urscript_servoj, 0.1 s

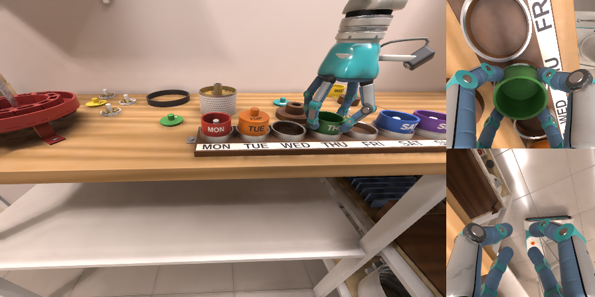R joints 48 129 -75 110 116 -62 -141, 241 -619 103, 1 1 -100, -65 76 0, 30, tips 0 -22 123, 22 0 123, 0 21 123, -22 0 123. L joints 92 1 -73 45 -93 87 -72, 500 -78 44, -1 -1 -100, -69 -72 1, 55, tips 0 34 123, 34 0 123, 0 -35 123, -34 0 123. Torso joints 423. Base. Head 18 34. Camera 161 27 173, 79 25 -56, 31 -95 0
servoj([0.8406, 2.2450, -1.3040, 1.9131, 2.0260, -1.0820, -2.4588]) # right
rq_move(195) # right
set_thumb([0.000, -0.022, 0.123]) # right
set_index([0.022, 0.000, 0.123]) # right
set_middle([0.000, 0.021, 0.123]) # right
set_ring([-0.022, 0.000, 0.123]) # right
servoj([1.6067, 0.0176, -1.2795, 0.7895, -1.6175, 1.5137, -1.2640]) # left
rq_move(143) # left
set_thumb([0.000, 0.034, 0.123]) # left
set_index([0.034, 0.000, 0.123]) # left
set_middle([0.000, -0.035, 0.123]) # left
set_ring([-0.034, 0.000, 0.123]) # left
set_torso([0.423])
set_base([0.000, 0.000, 0.0000])
set_head([0.3113, 0.5996])

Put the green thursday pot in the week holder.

set_index([0.023, 0.000, 0.123]) # right
servoj([1.6070, 0.0190, -1.2794, 0.7939, -1.6177, 1.5138, -1.2600]) # left
rq_move(132) # left
set_thumb([0.000, 0.037, 0.123]) # left
set_index([0.038, 0.000, 0.123]) # left
set_middle([0.000, -0.038, 0.123]) # left
set_ring([-0.038, 0.000, 0.123]) # left
set_head([0.3087, 0.6006])
